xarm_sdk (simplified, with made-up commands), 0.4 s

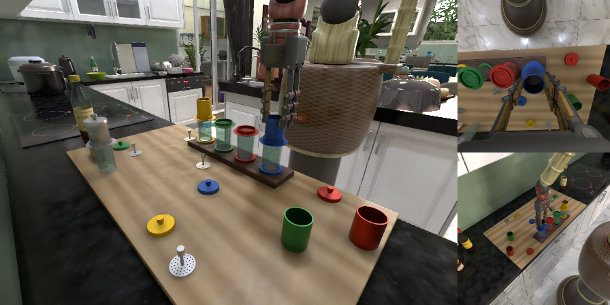R 501 106 184, 0 0 -100, -3 100 0, 47. Camera 952 423 341, -61 -66 -43, -74 67 1
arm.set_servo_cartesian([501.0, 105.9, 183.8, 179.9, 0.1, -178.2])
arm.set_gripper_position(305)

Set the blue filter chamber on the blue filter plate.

arm.set_servo_cartesian([500.9, 106.1, 183.4, 179.9, 0.1, -178.2])
arm.set_gripper_position(384)
